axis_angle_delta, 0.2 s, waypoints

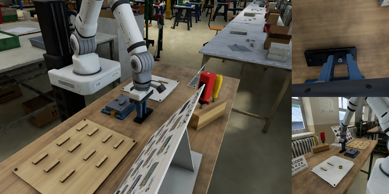R 527 -173 25, 0 0 -100, -1 -100 0, 23. Base. Camera 843 -729 490, -40 75 -52, 87 48 2

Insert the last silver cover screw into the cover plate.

position: 0.0 0.0 0.0; gripper: 0.6
base: 0.0 0.0 0.0
